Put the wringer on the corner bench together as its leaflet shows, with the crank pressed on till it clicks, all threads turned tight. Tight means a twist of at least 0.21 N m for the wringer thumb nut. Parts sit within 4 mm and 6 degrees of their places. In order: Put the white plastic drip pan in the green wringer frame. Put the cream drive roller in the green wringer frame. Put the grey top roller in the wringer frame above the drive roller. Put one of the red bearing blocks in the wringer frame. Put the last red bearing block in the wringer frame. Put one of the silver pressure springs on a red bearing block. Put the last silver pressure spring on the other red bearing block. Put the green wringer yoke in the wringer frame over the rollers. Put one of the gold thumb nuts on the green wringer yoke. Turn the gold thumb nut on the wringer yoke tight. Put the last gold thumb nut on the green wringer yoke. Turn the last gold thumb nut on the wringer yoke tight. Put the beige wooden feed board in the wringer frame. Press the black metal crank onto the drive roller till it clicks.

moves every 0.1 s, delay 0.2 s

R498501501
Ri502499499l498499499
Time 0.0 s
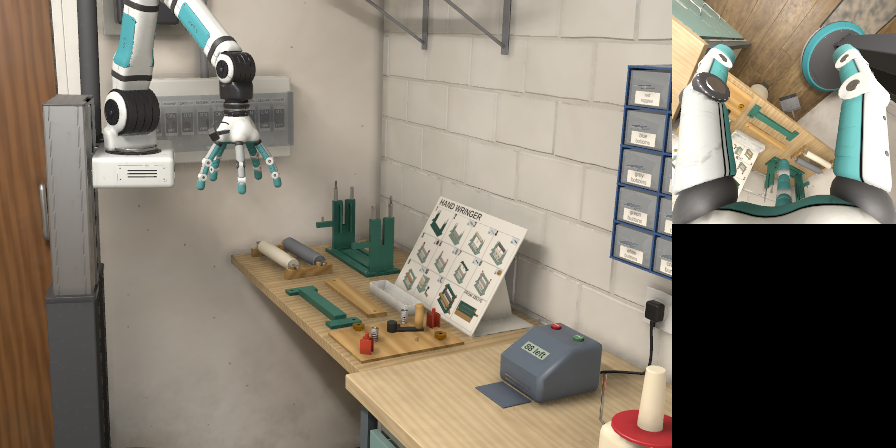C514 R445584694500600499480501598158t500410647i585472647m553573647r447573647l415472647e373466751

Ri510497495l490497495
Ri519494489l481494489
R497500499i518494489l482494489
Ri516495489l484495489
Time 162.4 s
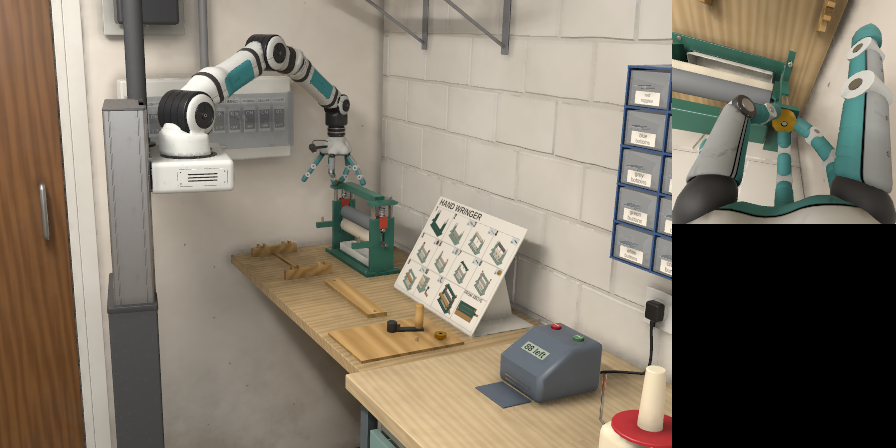C514 R501624899500600500536500593022t500481645i600468640m512515645r489516646l400468639e450517821

R499497499500534500500t500507497i500500501m495495497r504494497l502500501
R500497499500514500500t500499500i500499500m500500501r499500500l496499498
Ri500500499m500501500
R499498498501498500500t500500499i503499497m500501499r500501499l497499498
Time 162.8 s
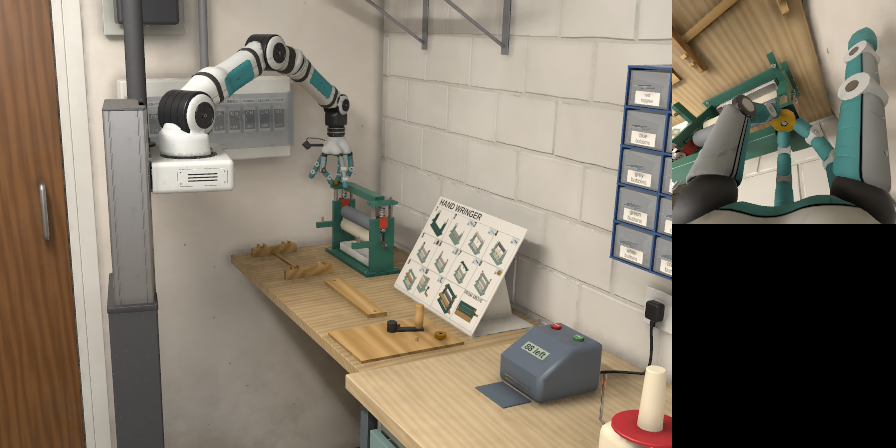C514 R501624899500600500583500556023t500481645i599468641m513515645r489516646l404469642e450517821

R499499498501481500500t500500499i504499497m500501499r500501499
R499499498500461500500t500499499m501502499r499502499
R499498499500451500500t500496500m503503500r498504500
R499499499500448500500i503499498m503503500
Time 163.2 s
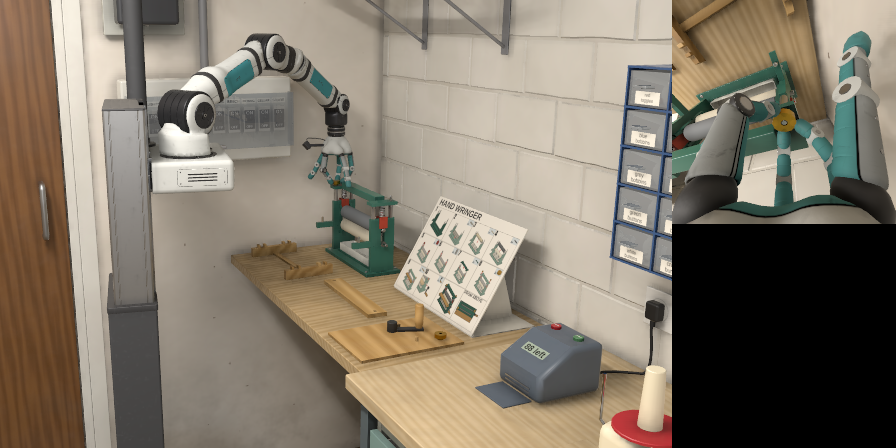C514 R501624899500600501570499572027t500479645i596469643m513517645r487518646l400468639e450516821

R499499498500448499500i506498496l499500499
R499499498500449499500t500498501m501502501r498502501l493498495
R499498498500449500500t500501501i516495487m498500501r501498501l487496490
R499499498500448500500t500502501m498499501r502497501
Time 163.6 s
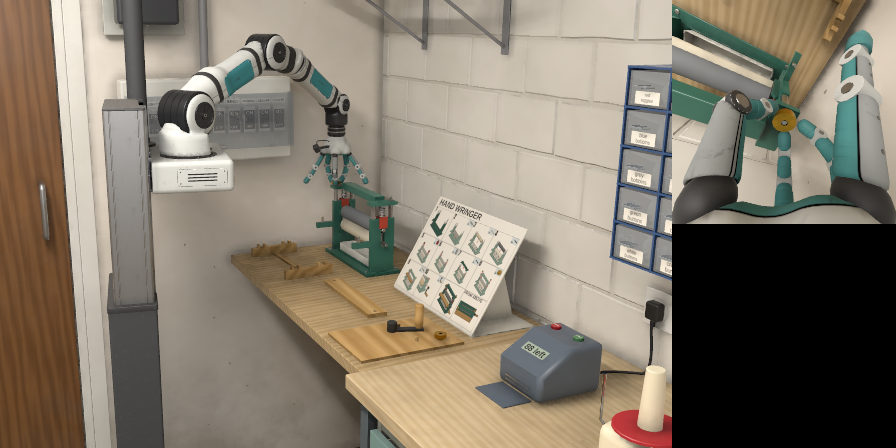C514 R501624899500600501498499600035t500475645i598468641m516520645r485521646l400468639e450516821

R499499499500458499500t500503500m497497500r502496500
R499499499500479499500t500504500m497497500r503496499
Rt500504500m497496500
Rt500506497i502499498m497496497r504494497l501500501
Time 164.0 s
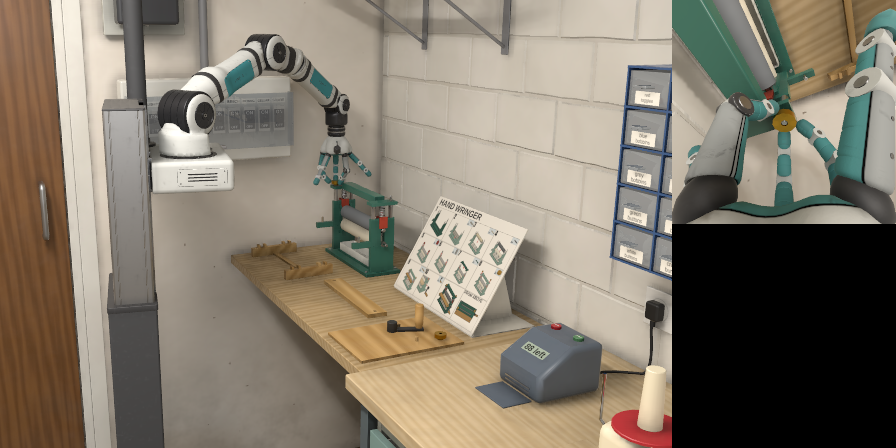C514 R501624899500600500436500577030t500477646i609464632m514519646r487519647l388464630e450517821

R499499498500511500500t500514492i499500500m492490493r509488493l505501504
R499498498500531500500i496501504m493490493r509488492l506502505
R499498498500546501500t500514492i494502505m492490493r509487492l506502505
R499498498501551501500t500519489i495502504m489486491r511483489l506502505
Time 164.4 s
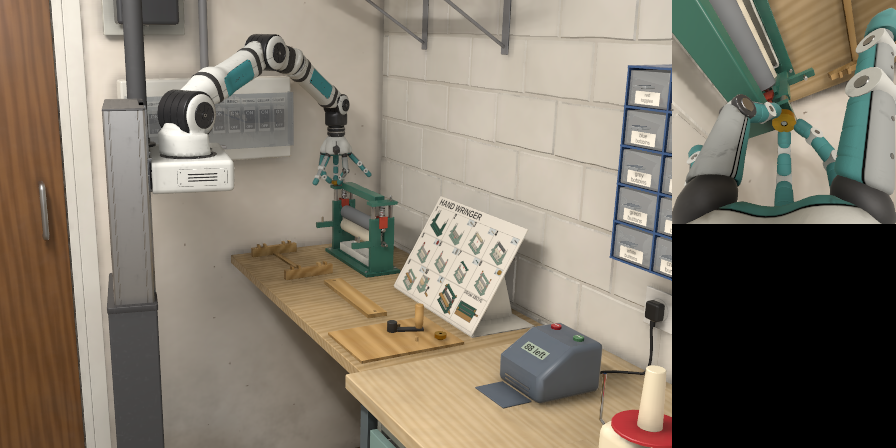C514 R501624899500600500446500584023t500481645i608465633m512516645r489517646l390464632e450517821

R499497498500552500500t500523485i496502503m486484488r513480486l506502505
R499497499500552500500i496502503l506502504
R499497499500551500500t500521486i496501503l506502504
R499497499500551500500i495501503m486485488r512481487l507502504
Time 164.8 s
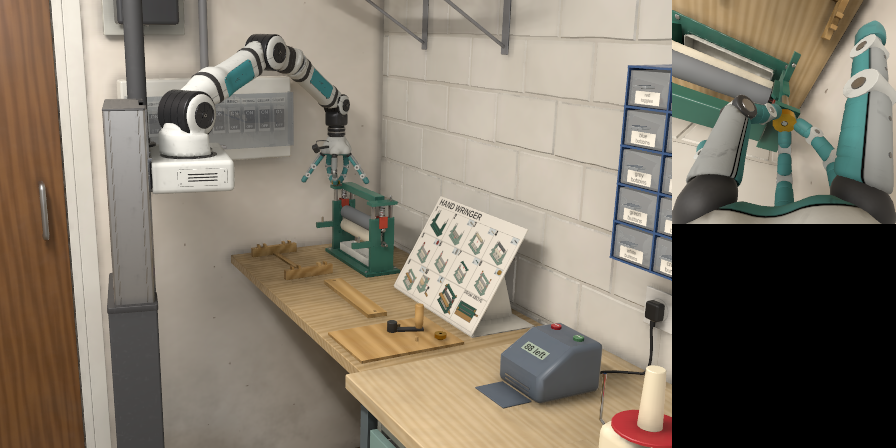C514 R501624899500600500521500598022t500482645i602467638m513515645r489516646l397467637e450517821

R499497499500548500500t500516491i497501502m489489492r509486491l504501502
R499497499501530500500t500506497i501500499m496496497r503495497l500499500
R500497498501511500500t500499500i504499498m501500500r500501500l496499498
Rm501501500
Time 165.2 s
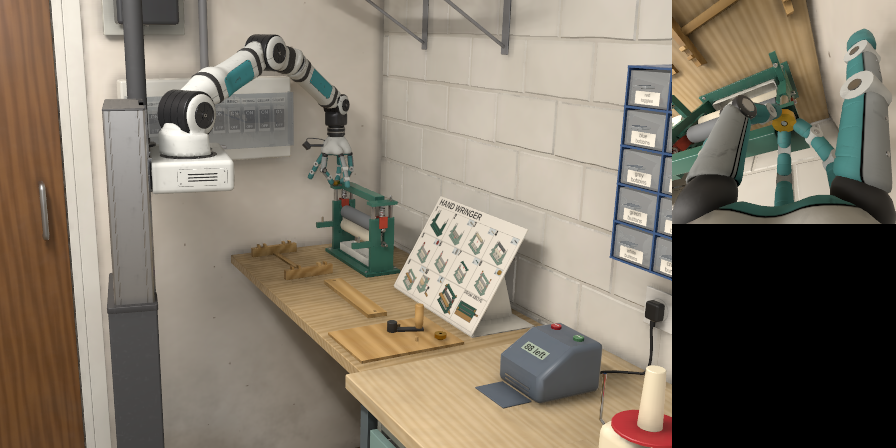C514 R501624899500600500580500559022t500481645i598468641m512515645r489516646l403469641e450517821

R499498499500496500500
R499498499500477500500t500500499r499500499
R499499498500458500500t500498499m501502499r498502499
R499499498500450500500t500497499m502503500r498504499
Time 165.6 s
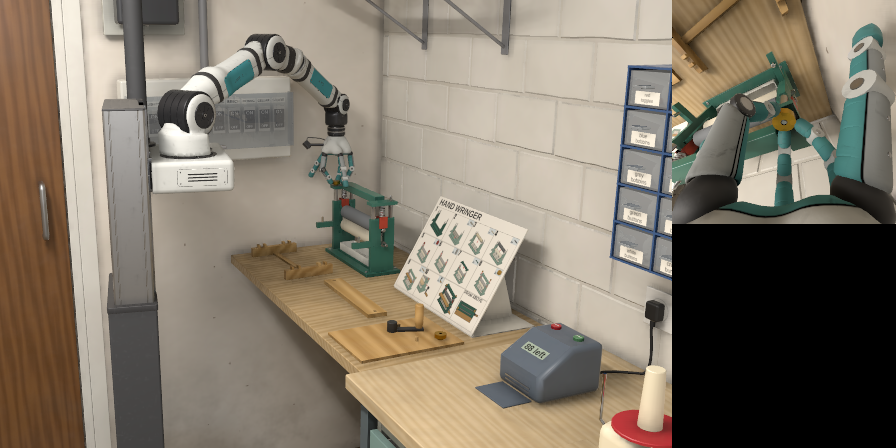C514 R501624899500600500579500562026t500479646i601467639m514517645r488518646l399467639e450517821

R499499498500448500500t500497499
R499499498500448499500t500498500m502502500l499500499
R499499498500448499500t500496502i511496490m501503501r498502501l488496490
R499499499500449500500t500500502m498499501r500498501
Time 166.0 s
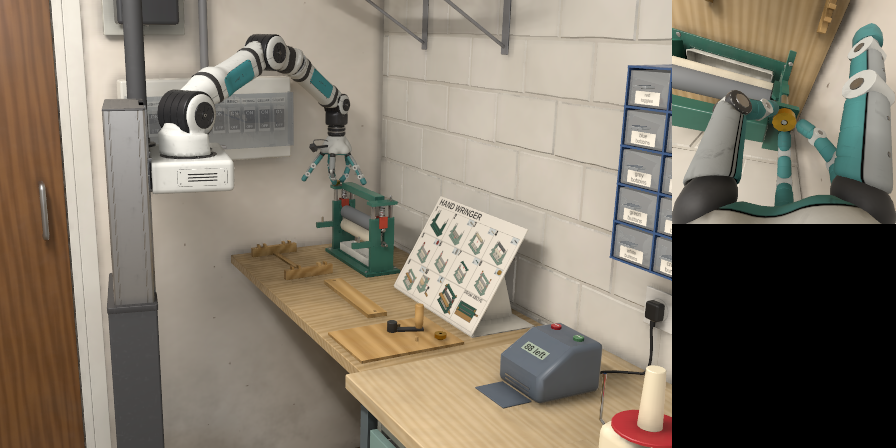C514 R501624899500600500514500599033t500476644i601467639m515519645r486521645l399468639e450517821

R499499499500449500500t500502501m498499501
R499499499500462500500t500504501m498498501
R499498498500484500500t500504500m497497500r502497500
Rt500504500m497497500r502497500
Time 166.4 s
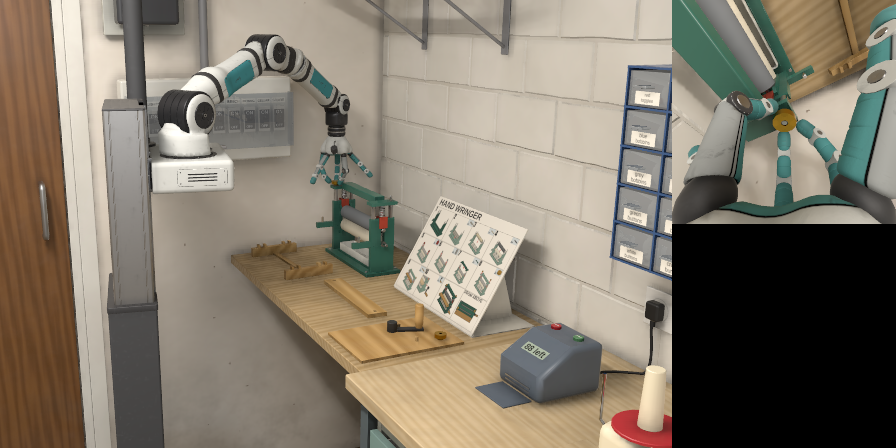C514 R501624899500600500441500581033t500475646i611464630m514519646r485520646l388464630e450517821

Ri501500500m498497500r502497501
R499499499t500504498i500500501m498497498r502498498l501500500
R499499499500514500500t500511494i496501504m494492495r505493495l503501503
R499499499500535500500i494502505m494492494r506492494l506502505
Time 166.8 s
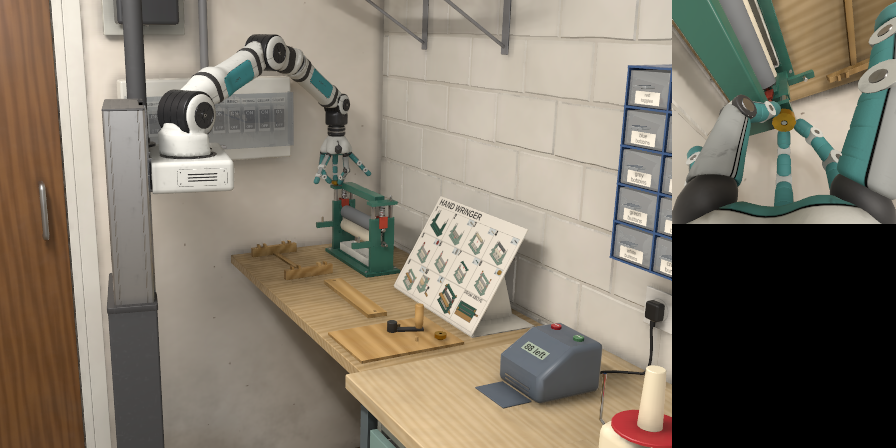C514 R501623899500600500436500577027t500479647i613463628m512517647r487518647l387464629e450517821

R499498499501548500500t500512493i494502505m493492494l506502505
R499498498501551500500t500516491i494502505m490488492r508488493l506502505
R499498498500551500500t500522486i494502505m486485488r511484489l506502505
R500498499500551500500t500522486i494502505m486484488l506502505
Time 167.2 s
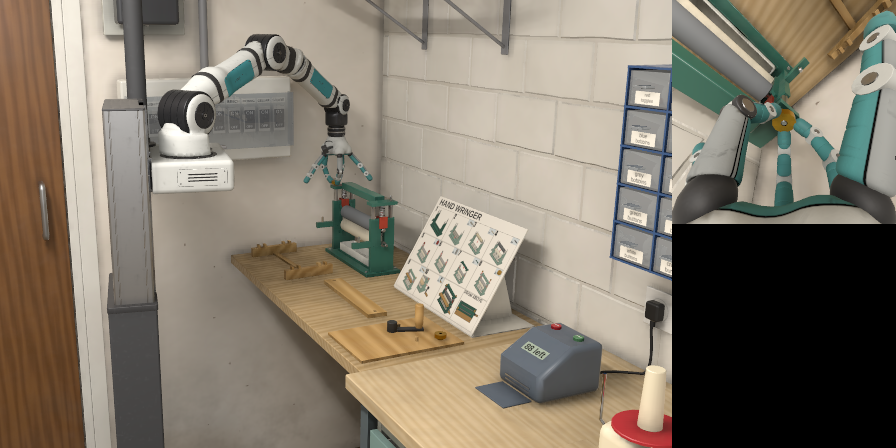C514 R501624899500600501486499599023t500481645i607465634m512515645r488517645l393466634e450517821

R500498499500552500500i494502504l506502504
R500498499500552500500i494502504l506502504
R500498499500545500500t500515492i498501502m490489493r507489494l502500501
R500498499501526500500t500504499i502499499m498497499r502497499l498499499
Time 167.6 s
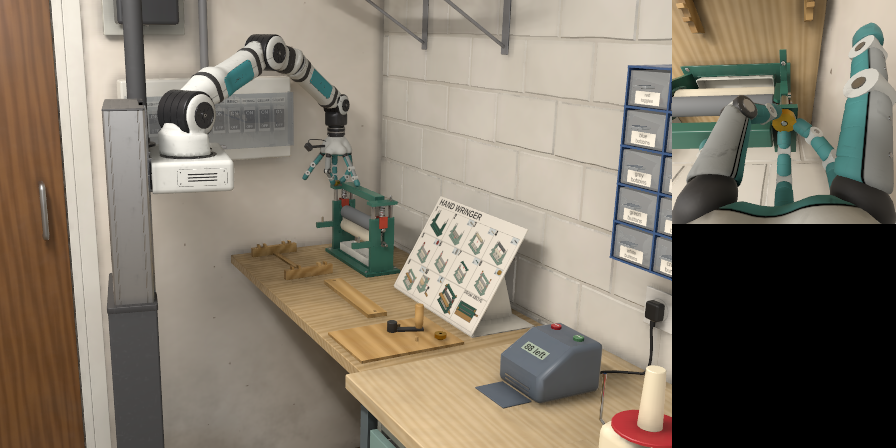C514 R501624899500600500561500580022t500482645i600467640m512515645r489516645l399468639e450517821

Rt500499500i504499497m500501500r500501500l496499498
Rm500501500
R499498499500493500500t500500499m500501499r500501499
R499498498500473500500t500500499m500501499r499501499
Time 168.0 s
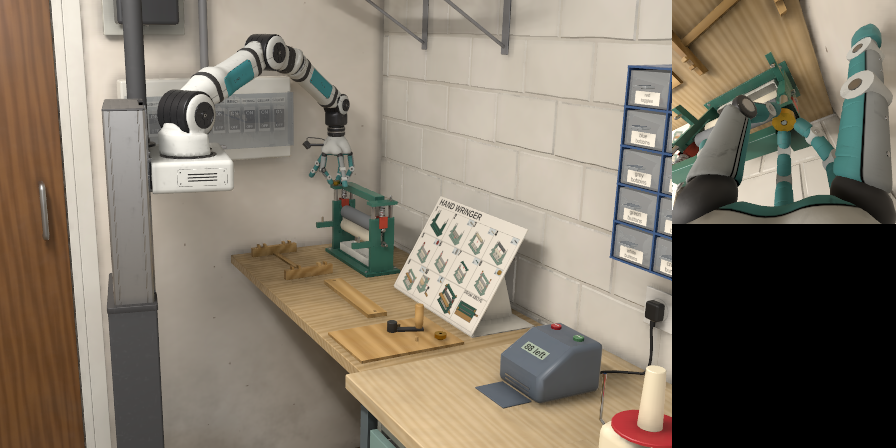C514 R501624899500600501583500556025t500479646i601467639m513516646r488517645l398467638e450517821

R499499498500455500500t500498499m502503500r498503500
R499499498500449500500t500497499r497504500
R499499498500449499500m503503500r498502500
R499499498500449499500m501501500r500501500
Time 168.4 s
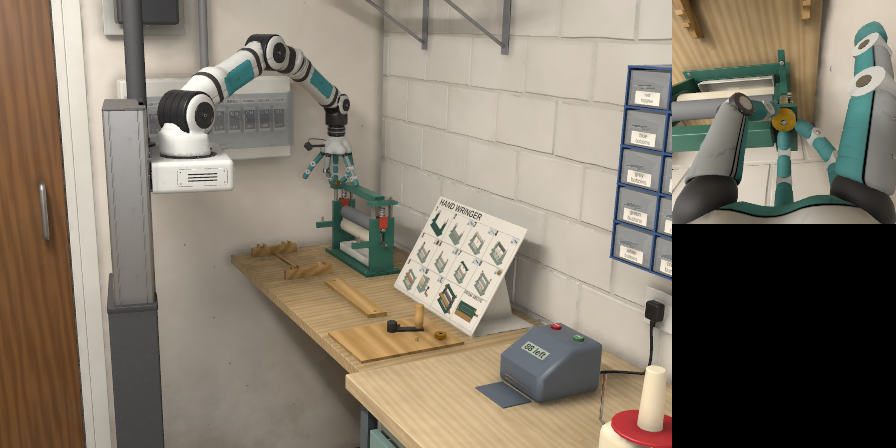C514 R501624899500600501548500588030t500477645i602467638m514518646r487519645l399468639e450517821

R499498499500448500500t500498502i510496491m500501501r499502502l489496490
R499498499500448500500t500501502m498499501r500499502
R499499498500450500500t500502501i509497493m497498501r501498501
R499499498500466500500t500505500m497497500r502496500
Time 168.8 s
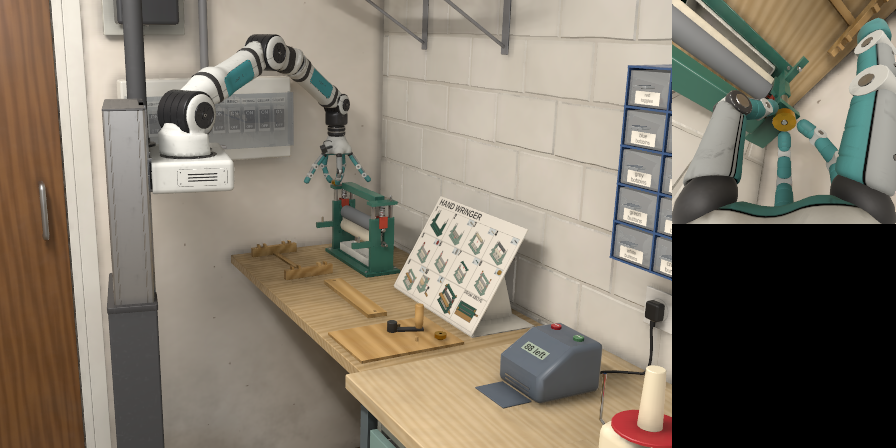C514 R501624899500600500471499596035t500475646i607465634m516520646r485522646l396467637e450517821

R499499499500487500500t500504500m497497500r503496500
Rt500501499m499498499r501499499
R499498499501502499500t500509495i497501503m494492496r505493496l497499497
R499498498501518499500t500513493i494502505m493490494r507491494l501500501
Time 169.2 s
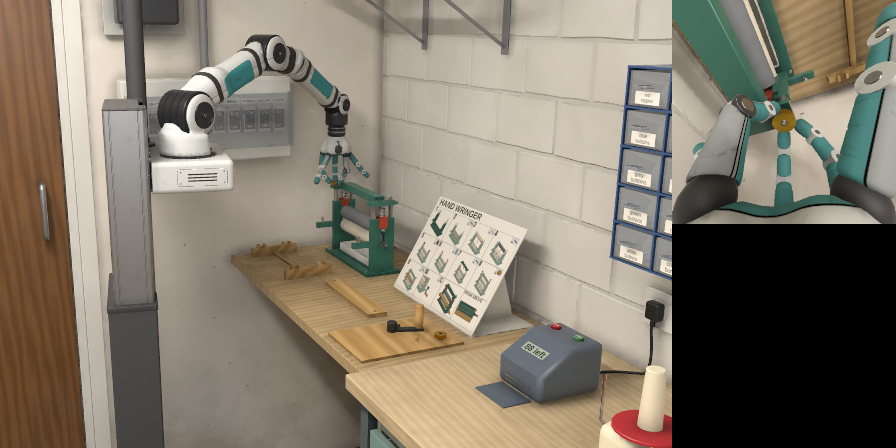C514 R501624899499600500435500576027t500479647i613463629m513517647r487518647l392465634e450517821

R500498498500539500500t500510496i494502505m494493496r505493497l504501503
R500498499500550501500t500514493i494502505m491489493r507489494l504501503
R499498499500552500500t500516491i494502505m489487492r508487493l505501503
R499498498500551500500t500518489i494502505m488487490r508487491l506502504
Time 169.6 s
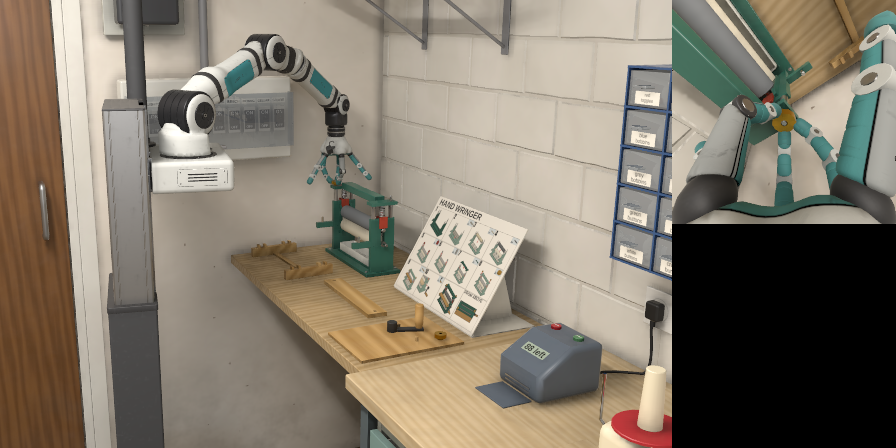C514 R501624899500600500470500595024t500481646i607465634m512516646r489517646l395466636e450517821

R499498499500551500500i494502504m488487490l506502504
R500498499500552500500t500517490i494502504r508488492l506502504
R499498498501552500500t500516490i495502503m489488491r507489493l506502504
R499498498501542500500t500509495i499500501m494493496r504494497l503500501
